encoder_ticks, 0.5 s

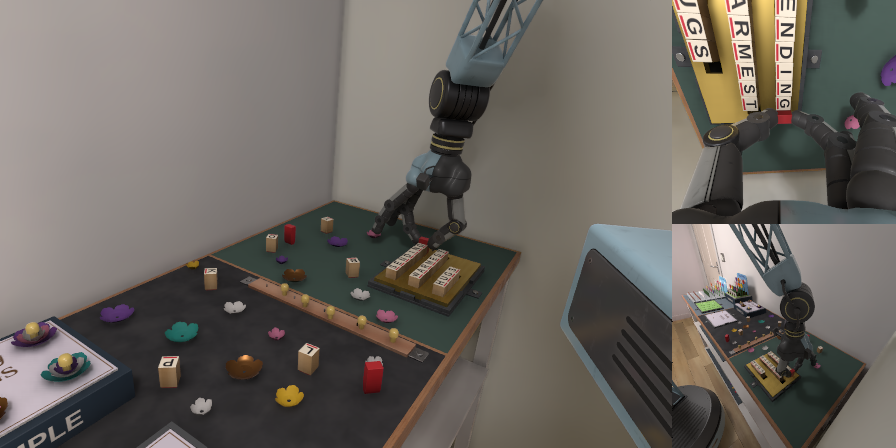R joints -19 51 0 96 6 31 -46, 730 248 50, 3 6 -100, 50 87 7, 13, tips 0 -19 175, 30 94 176, 0 18 177, -30 95 176. Torso joints 587. Base. Camera -102 374 394, 93 6 -37, 9 -99 6
1828,2627,2045,3141,2118,2396,1523,13,0,-19,175,30,94,176,0,18,177,-30,95,176,587,0,0,2048

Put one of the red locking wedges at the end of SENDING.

1828,2635,2046,3139,2117,2392,1523,0,0,1,167,30,94,176,0,-14,162,-30,95,176,586,0,0,2048
